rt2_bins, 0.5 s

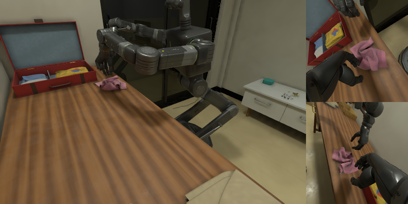R 477 -222 172, 5 9 -100, 50 86 10, 36, tips 15 21 124, 21 73 125, 4 72 125, -12 73 122, -27 75 109. L 534 -15 118, -9 26 -96, -39 88 28, 35, tips 15 -22 125, 23 -72 125, 6 -72 125, -10 -40 66, -22 -39 60. Base. Camera 577 960 471, -27 -82 -51, -95 31 0

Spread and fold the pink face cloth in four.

0 128 128 128 128 128 128 158 128 128 128 128 128 128 128 128 128 128 128 128 128 128 128 127 96 113 155 142 114 165 128 129 129 128 127 129 128 127 129 128 128 129 128 128 128 128 128 128
